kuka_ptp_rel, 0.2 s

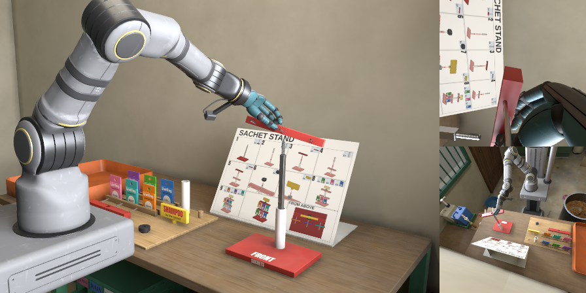R joints 90 39 89 115 66 -35 -141, 551 -191 334, 33 -62 -71, 94 26 21, 17, tips 11 25 104, 19 57 105, 4 51 104. Torso joints 590. Base. Camera -361 -738 481, 77 61 -19, 62 -78 1

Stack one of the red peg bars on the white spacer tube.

PTP_REL {A1 -0.37, A2 -0.03, A3 -0.50, A4 0.81, A5 -3.65, A6 -0.51, A7 1.62}
GRIP(2.1)
